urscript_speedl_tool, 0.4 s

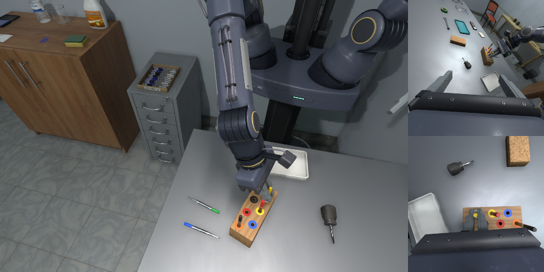R 141 554 284, 38 90 -23, -52 -1 -86, 7. L 461 412 368, -74 51 -45, -66 -36 66, 110. Camera 632, -3 75 66, 100 3 0

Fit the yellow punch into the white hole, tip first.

speedl(in_tool([-0.001, 0.001, 0.003, 0.00, 0.00, 0.00]), a=5) # right
rq_move(205) # right
speedl(in_tool([0.000, 0.000, 0.000, 0.00, 0.00, 0.00]), a=5) # left
rq_move(0) # left
